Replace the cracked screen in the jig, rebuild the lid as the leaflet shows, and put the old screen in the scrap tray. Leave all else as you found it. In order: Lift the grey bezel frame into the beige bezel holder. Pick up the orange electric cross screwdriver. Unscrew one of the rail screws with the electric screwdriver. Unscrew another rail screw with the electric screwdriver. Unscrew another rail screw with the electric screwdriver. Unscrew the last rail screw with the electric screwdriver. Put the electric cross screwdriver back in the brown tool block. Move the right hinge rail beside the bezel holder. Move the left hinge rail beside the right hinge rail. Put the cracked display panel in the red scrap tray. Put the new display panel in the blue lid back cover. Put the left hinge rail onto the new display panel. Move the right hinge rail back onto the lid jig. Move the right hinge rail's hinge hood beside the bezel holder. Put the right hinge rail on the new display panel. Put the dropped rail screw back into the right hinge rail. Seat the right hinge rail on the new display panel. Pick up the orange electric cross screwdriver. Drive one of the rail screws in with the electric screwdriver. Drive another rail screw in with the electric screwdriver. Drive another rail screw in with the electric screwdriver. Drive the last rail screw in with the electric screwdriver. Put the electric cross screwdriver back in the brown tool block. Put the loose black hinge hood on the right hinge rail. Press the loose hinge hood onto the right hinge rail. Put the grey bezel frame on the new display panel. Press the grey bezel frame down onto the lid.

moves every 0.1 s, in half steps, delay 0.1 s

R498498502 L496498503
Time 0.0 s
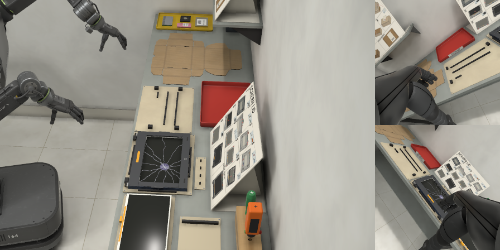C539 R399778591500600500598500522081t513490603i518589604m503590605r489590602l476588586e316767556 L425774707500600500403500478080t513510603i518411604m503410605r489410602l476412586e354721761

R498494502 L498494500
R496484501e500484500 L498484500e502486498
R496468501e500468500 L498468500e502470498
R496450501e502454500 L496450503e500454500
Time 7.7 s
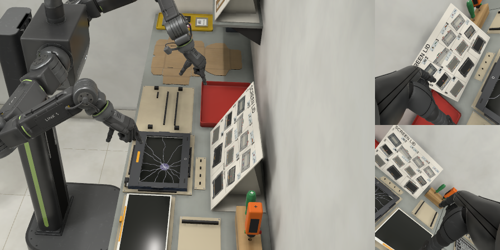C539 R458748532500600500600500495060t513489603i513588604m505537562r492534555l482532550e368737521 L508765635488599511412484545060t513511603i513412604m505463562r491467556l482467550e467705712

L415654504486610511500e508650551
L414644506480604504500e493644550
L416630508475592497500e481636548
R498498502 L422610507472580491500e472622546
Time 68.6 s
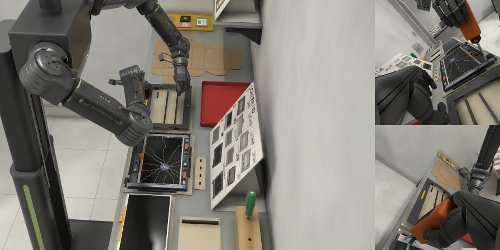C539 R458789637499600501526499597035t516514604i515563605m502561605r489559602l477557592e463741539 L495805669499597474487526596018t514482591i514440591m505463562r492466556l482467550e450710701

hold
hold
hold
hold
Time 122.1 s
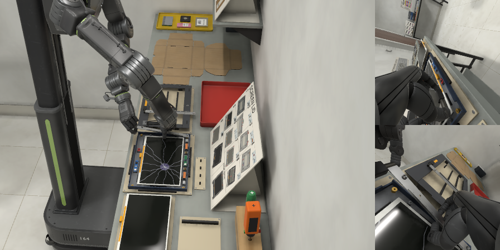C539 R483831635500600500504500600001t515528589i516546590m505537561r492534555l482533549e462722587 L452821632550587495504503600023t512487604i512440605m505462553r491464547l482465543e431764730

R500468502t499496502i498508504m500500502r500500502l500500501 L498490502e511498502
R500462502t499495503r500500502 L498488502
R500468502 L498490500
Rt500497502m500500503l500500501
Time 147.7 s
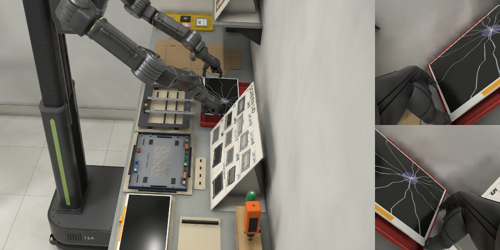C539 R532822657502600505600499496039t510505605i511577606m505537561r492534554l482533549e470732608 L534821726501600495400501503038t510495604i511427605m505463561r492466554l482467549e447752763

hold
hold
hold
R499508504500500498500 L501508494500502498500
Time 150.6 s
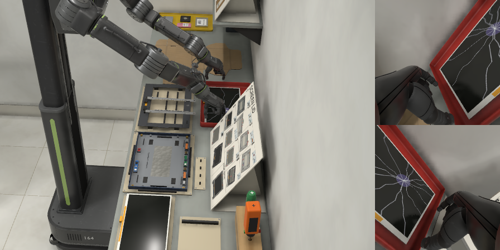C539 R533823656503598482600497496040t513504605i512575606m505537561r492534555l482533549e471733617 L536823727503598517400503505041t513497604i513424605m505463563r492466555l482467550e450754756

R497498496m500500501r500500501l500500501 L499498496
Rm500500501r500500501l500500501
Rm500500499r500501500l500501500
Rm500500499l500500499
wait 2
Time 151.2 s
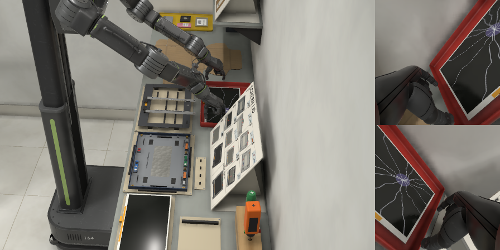C539 R533822656503598482600497496040t513504605i512575606m505537561r492534554l482533549e471733617 L536823726503598517400503505041t513497604i513424605m505463563r492466555l482467550e450754756

R472490501 L472490501
R443482501 L445482500
R411472501e495486442 L413472502
R391466494e492484434 L394468498
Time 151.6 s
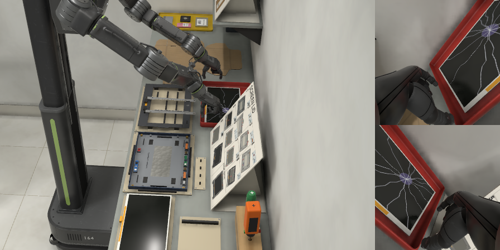C539 R526820656503598482600496496040t513504605i512576606m505537561r492534554l482533549e471732611 L529820726504598517400503505041t513497604i513424605m505463563r492466555l482467550e444755761

R387468471504500501500e484482417 L388468478498500500500
R397472442507500503500t500498500i500501500m500500501l500500501 L397474452494498501500t500501500i500499500
R425484406511500502500i500502500r500499501 L422484419490498502500
R451492383513502504500t500497500i500503500e452470387 L449492394486498503500t500502500i500498500
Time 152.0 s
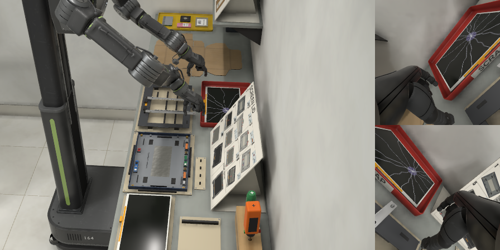C539 R509815649503599485600496496041t513503605i512576606m505537562r492534555l482533549e467729596 L512816720504599514400503504042t513498604i513424606m505463563r492466555l482467550e433757765

R471500367515500503500m500500501e445464390 L469498378486500503500
R478502364515500503500t500497500i500502500e440460397 L478500374484500503500t500502500i500498500
R482502363514500501500e435460404 L482502373484500503500
R483502365514500501500t500498500i500502500e433462415 L482502375484500503500t500502500i500498500
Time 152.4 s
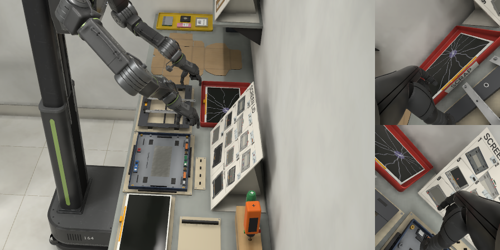C539 R505816629502600493600498496045t513500605i512579606m505537562r492533555l482533550e460724581 L508816701502600507400502504045t513500604i513422606m505463563r492466555l482467550e433761757

R483500367514500501500e433464425 L483502379486500501500
R482500373514500501500t500499500e435466437 L484502383486500501500i500498500
R486500393512500500500e444474452 L485500401488500500500i500499500
R488500417510500500500e459482467 L490500425490500500500
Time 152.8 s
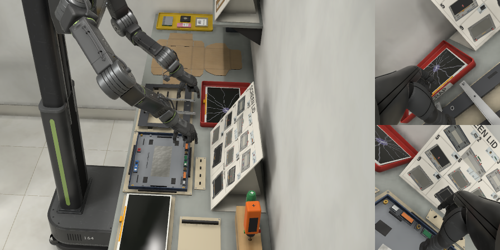C539 R503816607501600502600499496048t513498605i512581606m505537562r492533555l482533550e448718568 L506816680501600499400501504047t513502604i513419605m505463563r492466555l482467550e434764742

R493500451 L494498456
L497500482496500501500
hold
hold
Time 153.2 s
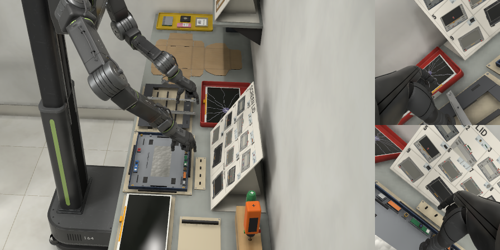C539 R502816598501600505600499496048t513498605i512581606m505537562r492533555l482533550e443716563 L505817672501600495400501504048t513502604i513419605m505463563r492466555l482467550e435764735

hold
L498498500
hold
L498498502
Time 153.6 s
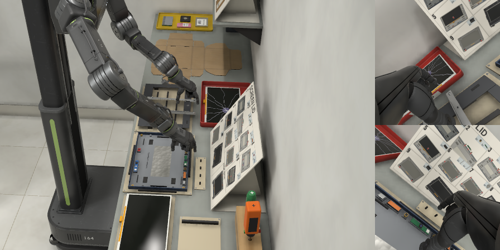C539 R502816598501600505600499496048t513498605i512581606m505537562r492533555l482533550e443716563 L505817672501600495400501504048t513502604i513419605m505463563r492466555l482467550e435764735

R499498504 L499498504
hold
hold
hold
hold
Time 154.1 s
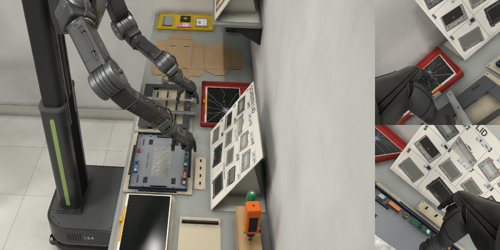C539 R502816599501600505600499496048t513498605i512581606m505537562r492533555l482533550e443716563 L505817672501600495400501503048t513502604i513419605m505463563r492466555l482467550e435764735

B500498500
B499493500
B497486500
R498500498 B495479500
B493472500
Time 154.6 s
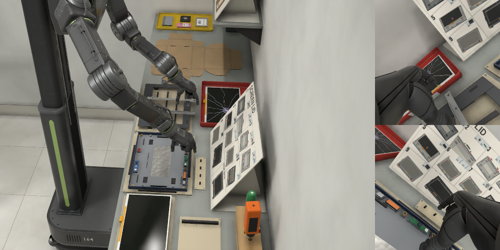C539 R502816596501600505600499496048t513498605i512581606m505537562r492533555l482533550e442716560 L505817670500600495400501503048t513502604i513419605m505463563r492466555l482467550e434764733

B492465500
B490459500
B489453500
B488448500
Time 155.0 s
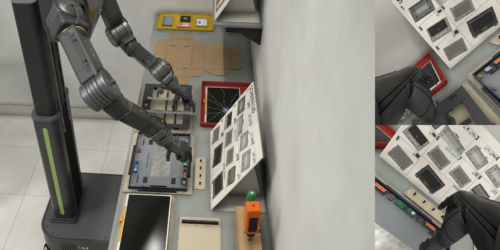C539 R497816580501600505600499496048t513498605i512581606m505537562r492533555l482533550e437716541 L500817653501600495400501504048t513502604i513419605m505463563r492466555l482467550e428764713

B487445500
B486442500
B486439500
B485437500
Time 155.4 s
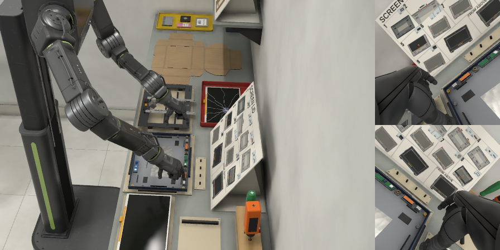C539 R490816556501600505600499496048t513498605i512581606m505537562r492533555l482533550e430716517 L493816629501600495400501503048t513502604i513419605m505463563r492466555l482467550e422764689

B485436500
B485436500
B486437500
B486440500
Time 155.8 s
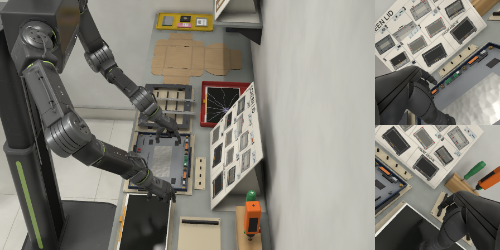C539 R483816532501600505600499496048t513498605i512581606m505537562r492533555l482533550e424716497 L486816606501600495400501503048t513502604i513419605m505463563r492466555l482467550e416764669

B486442500
B487446500
B489450500
B490456500
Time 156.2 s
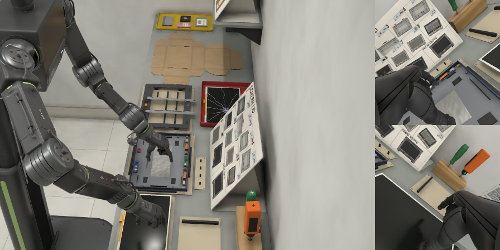C539 R476817507501600505600499496048t513498605i512581606m505537562r492533555l482533550e417716472 L479816581501600495400501503048t513502604i513419605m505463563r492466555l482467550e409764645

B491461500
B492467500
B494474500
B495481500
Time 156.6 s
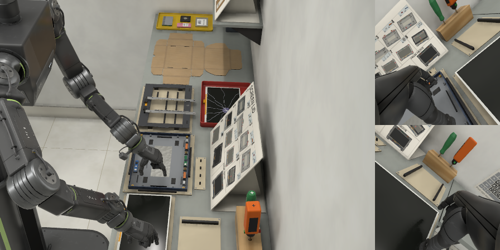C539 R471817489501600505600499496048t513498605i512581606m505537562r492533555l482533550e412716453 L474817563501600495400501503048t513502604i513419605m505463563r492466555l482467550e403764625

B497488500
hold
L499500504
hold
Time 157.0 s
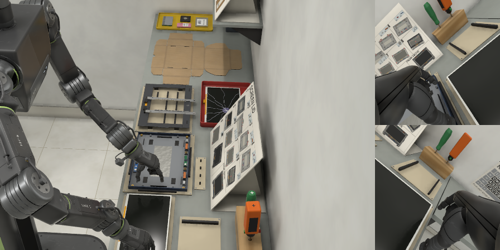C539 R470817485501600505600499496048t513498605i512581606m505537562r492533555l482533550e411716450 L473816559501600495400501503048t513502604i513419605m505463563r492466555l482467550e402764622

hold
hold
R496502499 L496502499
R495518497 L495518495
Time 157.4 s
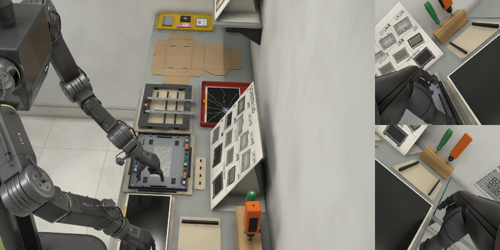C539 R470816485501600505600499496048t513498605i512581606m505537562r492533555l482533550e411716450 L473817559501600495400501503048t513502604i513419605m505463563r492466555l482467550e402764622

R495536495 L494536491
R493552493 L492552487
R494556491500500498500 L491556485
R493552493 L492550489500502498500
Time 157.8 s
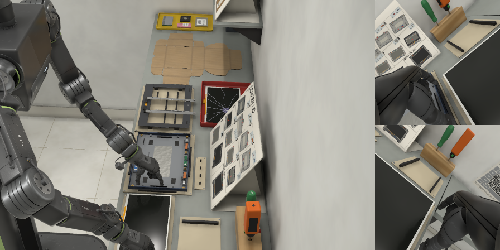C539 R469823484501600505600499496048t513498605i512581606m505537562r492533555l482533550e411721452 L472823557501600495400501503048t513502604i513419605m505463563r492466555l482467550e402764618

R494540499 L495538493
R495524507 L495524493
R499508514 L496510489
R499500518 L497502486
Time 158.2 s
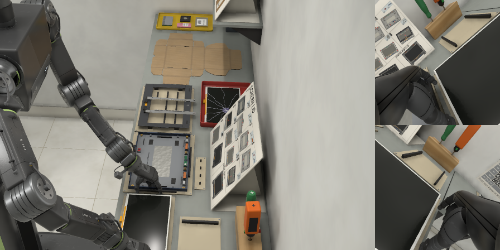C539 R469829483501600505600499496048t513498605i512581606m505537562r492533555l482533550e410725454 L471829556501600495400501504048t513502604i513419605m505463563r492466555l482467550e402764616

R499498518 L499498486
R499498514 L498498488
Rt502501500
Rm500500499r500500499 Li502500500
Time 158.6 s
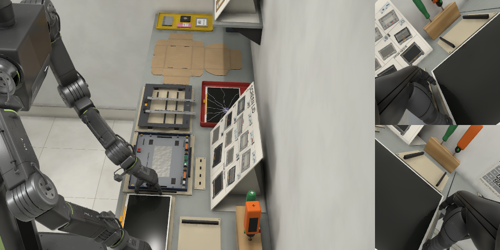C539 R469830485502600505600499496048t510498604i511581605m505537562r492533555l482533550e411726455 L472830554501600496400501504048t510502604i511419605m505463563r492466555l482467550e402764614

Rl501500499 L497498496498500500500t505501500i503500500
Ri502499500
Lt506501501i504500501
Lt507500501
Lt508500501i505501501
R500488508m500500499 L497488496t506500500i504501500
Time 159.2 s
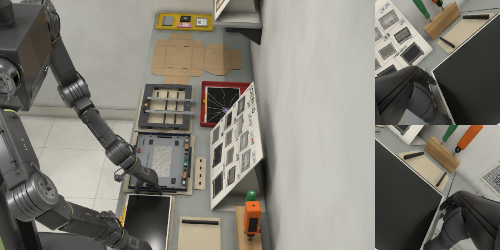C539 R469830486502600505600499496047t509498604i510580605m505537562r492533554l483533549e411726455 L472830553501600495400501504048t510502605i511419605m505463563r492466555l482467550e402764614

R498468509e506476489 L498468498t503499500i502501500m500500499l501500499
R501456526e512470490 L499456514i501500500r500500499
R505456558e523478502 L503454546t502498500i501501500
R509468592e534496520 L507468580m500500499
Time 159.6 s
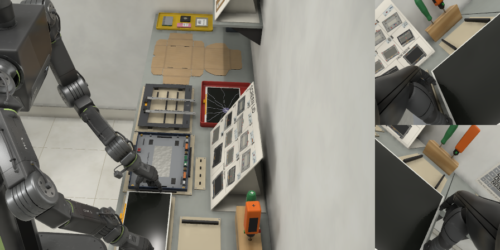C539 R469825487502600505600498496047t508499604i510580605m505537561r492533554l483533549e411723454 L472825555501600495400501504047t510501604i511419605m505463562r492466555l482467550e402765616

R512480616e546512538 L512482606
R514490628m500500501e550524552 L514492617
R515494632e552528559 L515496621
R515496632e551532568 L515496621
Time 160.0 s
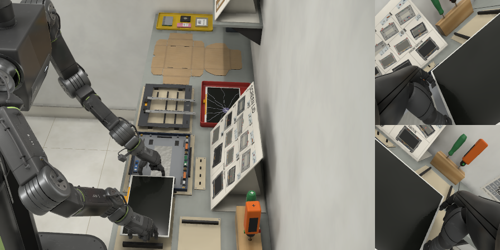C539 R471822505502600505600499495047t509499604i510580605m505537561r492533554l483533549e418724458 L474823572501600495400501504047t509501604i510420605m505463561r492466554l482467549e400764629

R513496632e553532574 L513496622
R513496634e550532580 L513496624t504500501
R513496634e547532585 L513496624
R513496634e543530589 L513496624
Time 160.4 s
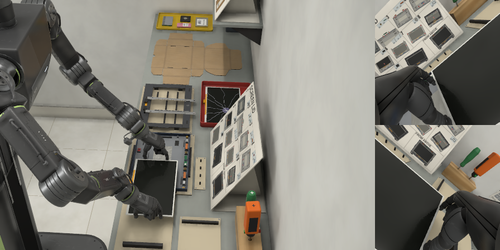C539 R474822526501600505600499496047t509499604i510580605m505537562r492533554l483533549e426729470 L476822594501600495400501504047t509501604i510420605m505463561r492466554l482467549e398761645

R515496632e538528595 L513496622
R515496632e535526599 L515496621
R515496632e530526604 L515496621
R512498628e522524606 L514498617
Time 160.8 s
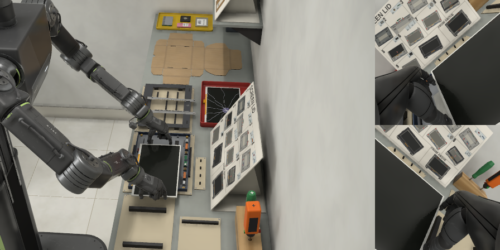C539 R477823550501600505600499496047t509499604i510580605m505537562r492533554l483533549e434735489 L479823617501600495400501504047t509501605i510420605m505463561r492466554l482467549e397752661

R510504618e513522603 L512504608
R507514592 L509514582
R503528558 L505528548
R499528529 L501528518
